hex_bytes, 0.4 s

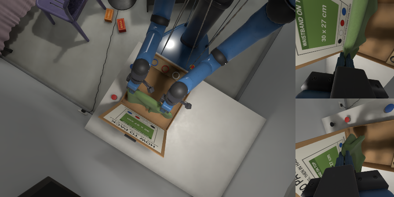R -78 1122 99, -23 90 -37, 48 43 76, 8. L 85 1122 -1, -23 90 -37, 48 44 76, 8. Base. Camera 1445, 0 100 5, 100 0 0

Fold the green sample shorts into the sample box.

8318268B9800800800F288348358BD7F67EF7F5F0E800800800
